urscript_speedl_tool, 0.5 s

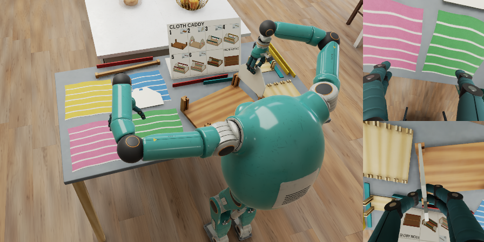R 412 1021 1190, -2 100 -2, -86 -3 -51, 0, tips 0 -7 145, 12 9 147, -12 10 146. L -186 1074 875, 0 100 0, 92 0 40, 126, tips 0 75 145, 12 -74 147, -12 -74 147. Base. Camera 2090, 4 77 64, 100 -5 0

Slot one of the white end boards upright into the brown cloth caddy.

speedl(in_tool([0.000, -0.001, 0.013, 0.00, 0.00, 0.00]), a=5) # right
rq_move(255) # right
set_thumb([0.000, 0.000, 0.000]) # right
set_index([0.000, 0.000, 0.000]) # right
set_middle([0.000, 0.000, 0.000]) # right
speedl(in_tool([0.000, 0.000, 0.000, 0.00, 0.00, 0.00]), a=5) # left
rq_move(0) # left
set_thumb([0.000, 0.000, 0.000]) # left
set_index([0.000, 0.000, 0.000]) # left
set_middle([0.000, 0.000, 0.000]) # left
set_base([0.000, 0.000, 0.000])
